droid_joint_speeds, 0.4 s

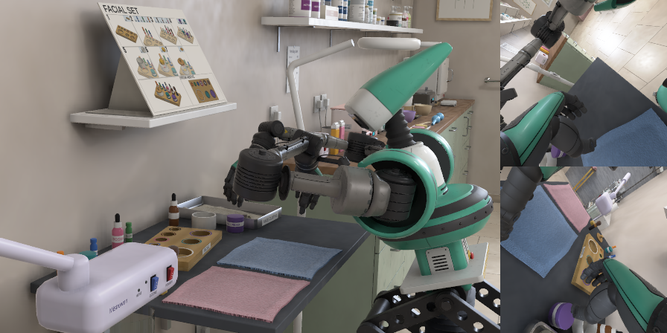R joints 105 51 -75 105 -79 64 138, 563 -87 888, 28 -1 -96, 3 100 0, 50, tips 15 14 124, 21 79 125, 4 79 125, -13 80 122, -28 82 109. L joints 118 33 -84 129 88 -58 5, 371 -77 889, 22 0 -97, 3 100 1, 50, tips 15 -14 124, 21 -79 125, 4 -80 125, -13 -80 122, -28 -82 109. Torso joints 112. Base. Camera -144 1705 1343, 35 -92 -18, -93 -36 2

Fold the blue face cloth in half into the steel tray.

[-0.01, 0.01, 0.00, -0.01, 0.01, 0.00, -0.02, 0.48, 0.000, 0.000, 0.000, 0.000, 0.000, 0.000, 0.000, 0.000, 0.000, 0.000, 0.000, 0.000, 0.000, 0.000, 0.000, 0.00, -0.02, -0.01, -0.02, 0.00, 0.00, 0.00, 0.48, 0.000, 0.000, 0.000, 0.000, 0.000, 0.000, 0.000, 0.000, 0.000, 0.000, 0.000, 0.000, 0.000, 0.000, 0.000, 0.000, -0.104, 0.210, 0.002]
